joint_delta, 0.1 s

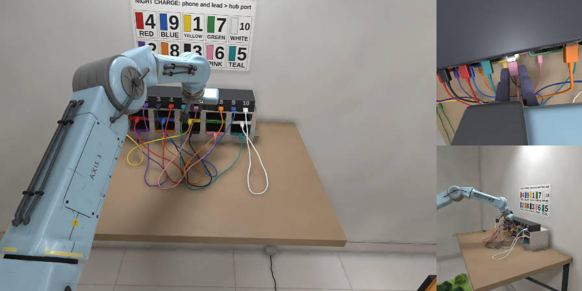R joints -18 57 -26 55 27 52 -49, 819 126 155, 48 19 -86, 36 -93 0, 15. Torso joints 537. Camera 15 -242 609, 78 27 -56, 36 -93 5

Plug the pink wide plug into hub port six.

R504520495459491522511485
